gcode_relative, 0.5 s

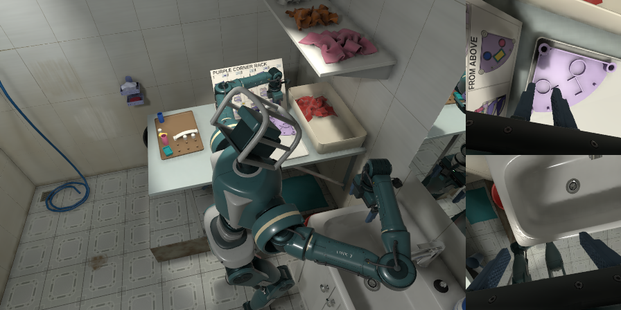R 381 -202 227, 0 0 -100, -18 -98 0, 110. L 442 570 102, 7 -2 -100, -12 -99 1, 26. Base. Camera -211 -596 1165, 21 64 -74, 93 -37 -6

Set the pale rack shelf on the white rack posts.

T2 G91 G1 X7.7 Y6.9 Z-42.8 A0.4 B3.1 C-1.4 S26.4
